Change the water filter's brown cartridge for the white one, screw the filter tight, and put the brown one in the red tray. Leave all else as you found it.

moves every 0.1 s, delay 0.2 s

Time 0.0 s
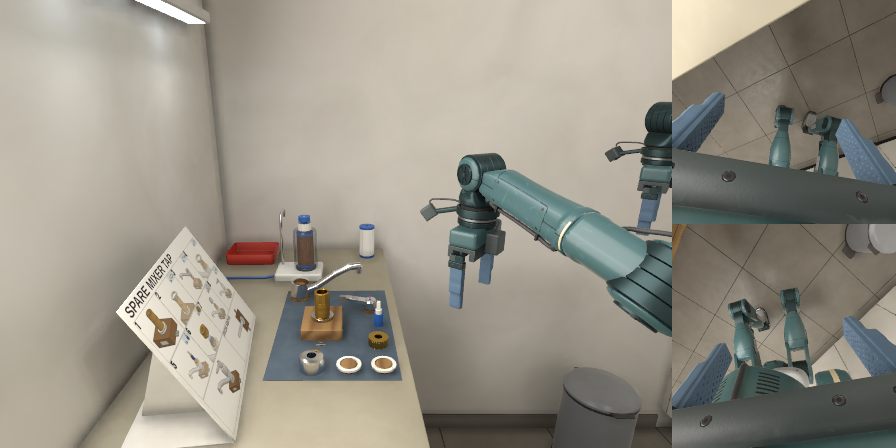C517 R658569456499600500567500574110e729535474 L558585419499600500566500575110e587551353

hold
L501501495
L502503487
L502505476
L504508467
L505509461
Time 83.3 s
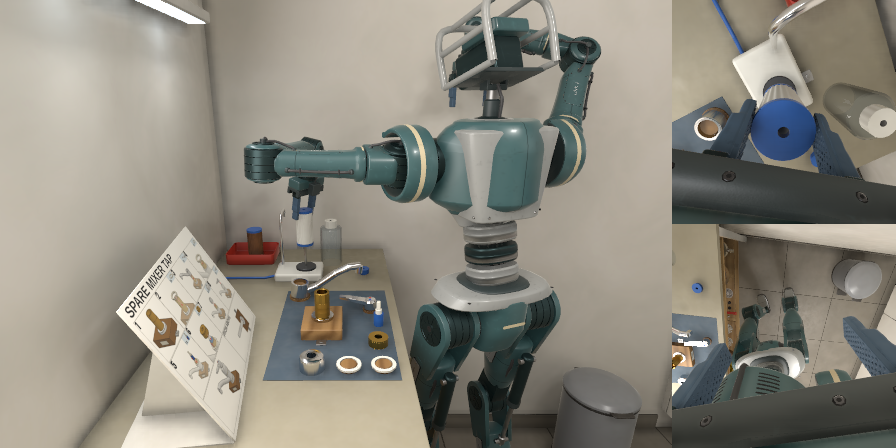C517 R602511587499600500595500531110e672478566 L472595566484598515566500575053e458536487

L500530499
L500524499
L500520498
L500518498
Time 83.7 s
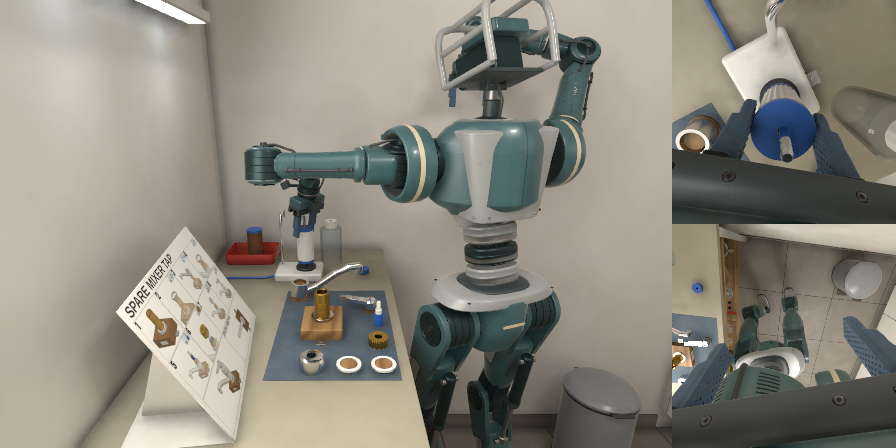C517 R602511587500600500595500531110e672478566 L472608566484598515566500575053e457538488

L500517499
L500515498
hold
hold
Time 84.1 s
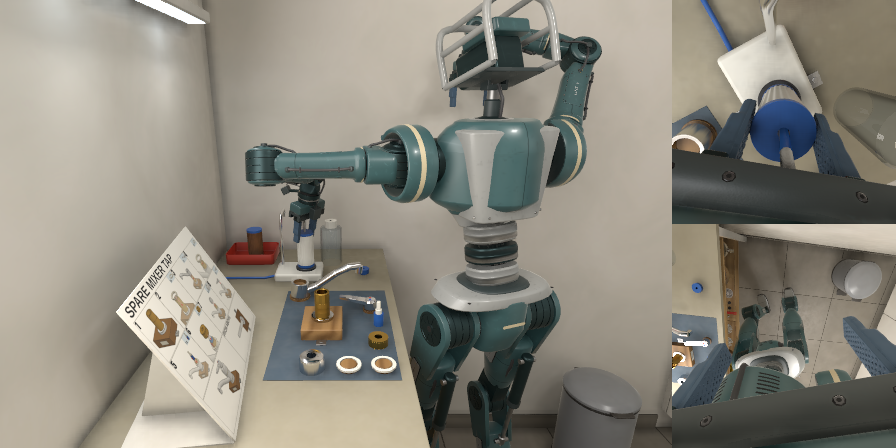C517 R602511587499600501595500531110e672477566 L472609567484597515566500575053e457539489

L500507498
L500503498499499499519
L500501498
hold
hold
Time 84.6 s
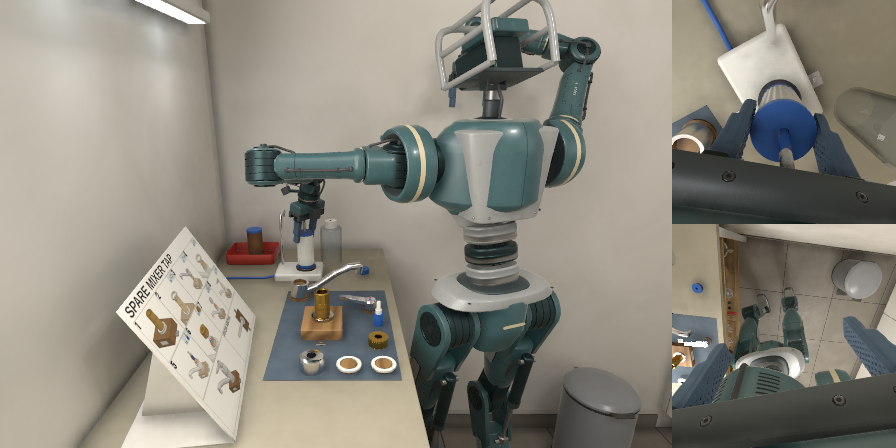C517 R602511587500600500595500531110e672478566 L472610566484598514566500575062e457539489

hold
hold
L500489500
L500476500
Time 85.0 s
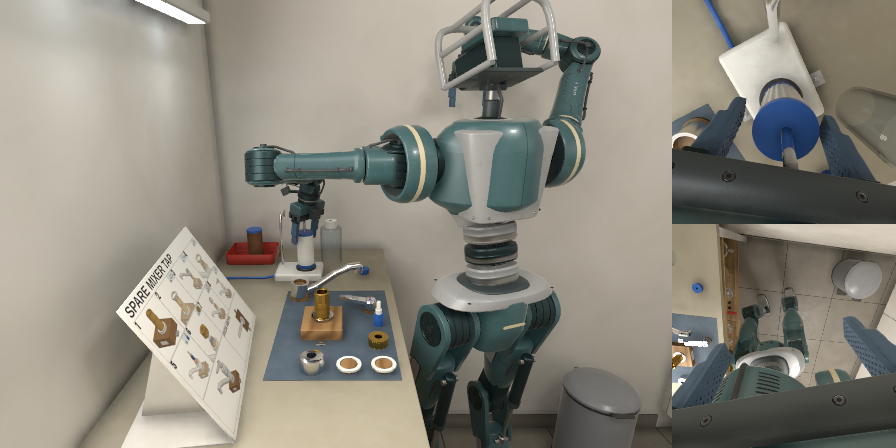C517 R602511587500600500595500531110e672478566 L472610566484598514566500575072e457539489

L501464501
L503457504499500499500
L509462512498498498500
L517475521497496496500e500487530
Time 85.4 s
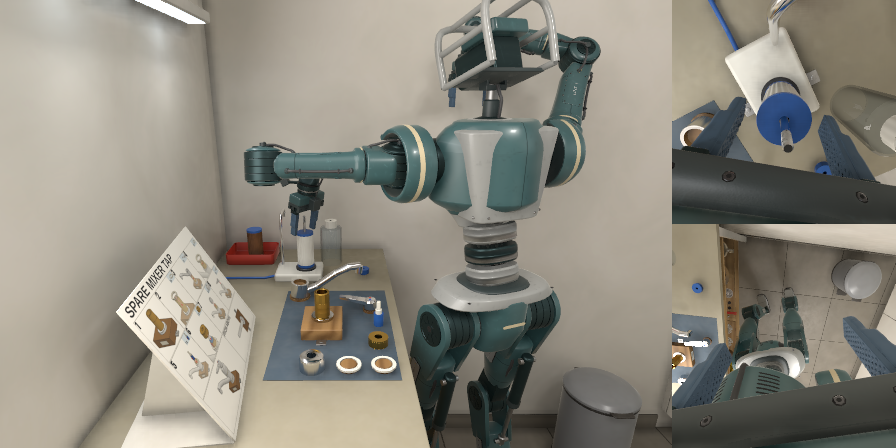C517 R602511587500600500595500531110e672478566 L472597566484598514566500575072e458536488

L524491531495494495500e502485544
L529503537495493494497
L531509539495493493500
L530510537496493493500
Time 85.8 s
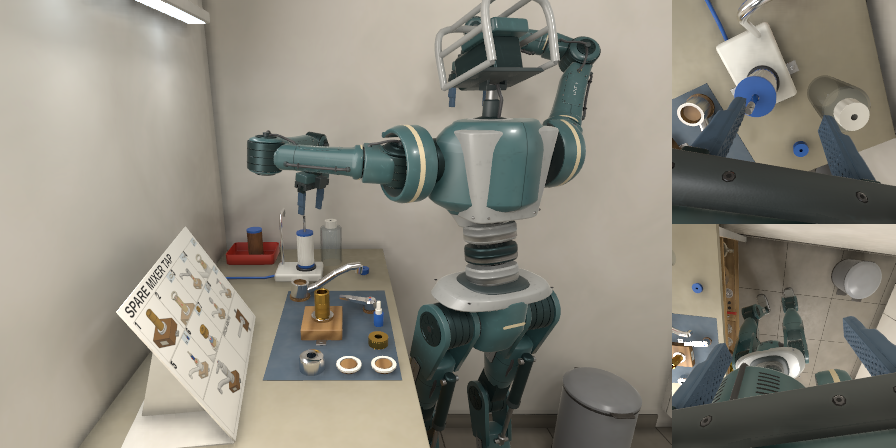C517 R602511587500600500595500531110e672478566 L481588577490599508560500580072e459531506

L524508528497495494500
L516506519498497496500
L507503510
hold
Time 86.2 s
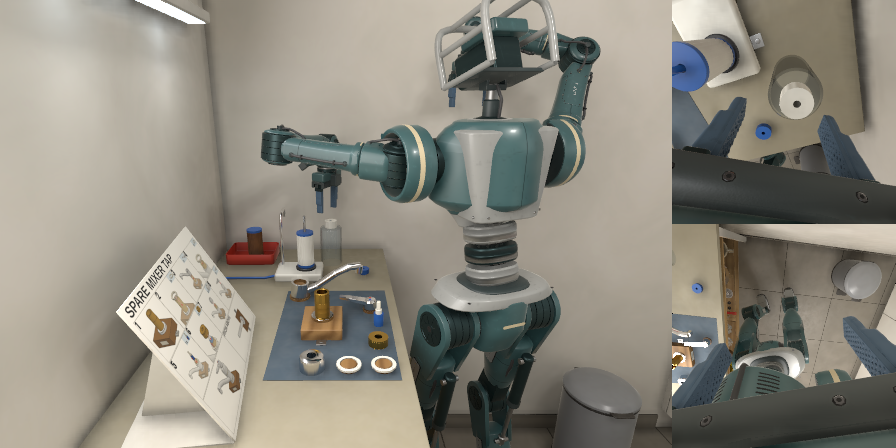C517 R602511587500600500595500531110e672478566 L493592591499600500553500585069e464531523

hold
L500500499
hold
L500500500500499500500
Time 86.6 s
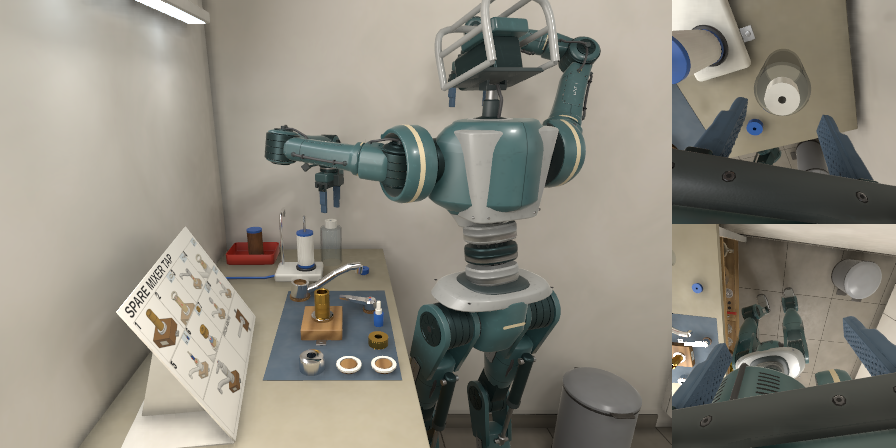C517 R602511587500600500595500531110e672478566 L494593593500600500552500585069e464531524

hold
hold
L500508500500500500496
L499517499500500500489
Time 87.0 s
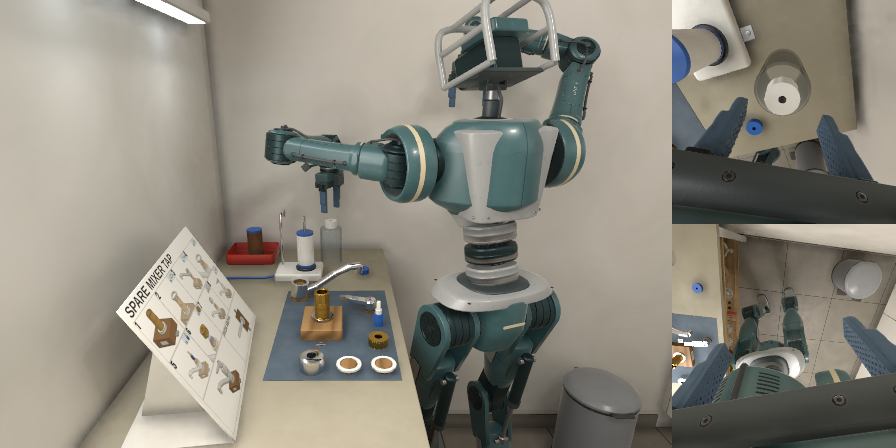C517 R602511587500600500595500531110e672478566 L494593593500600500552500586069e464531524

L499524499
L500526499500500500496e500505501
L500522499e501504503
L500515500e500507501
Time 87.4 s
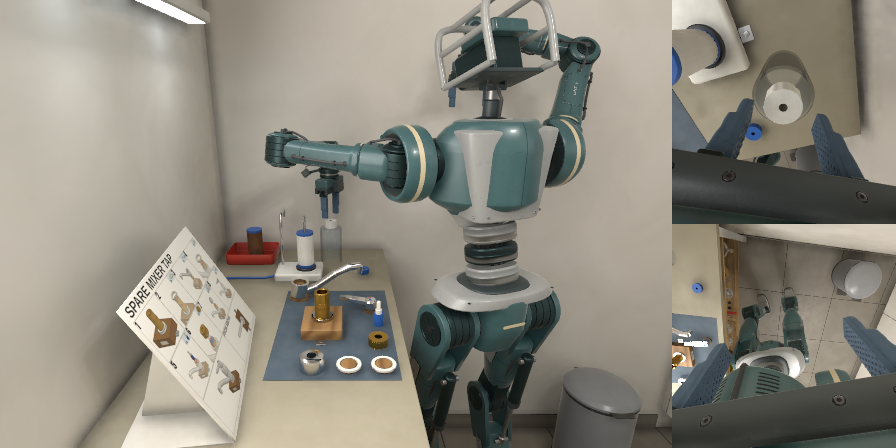C517 R602511587500600500595500531110e672478566 L494602592500600500552500586055e464534524

L500508500e500505501
L500503500
hold
L500500500500500500460
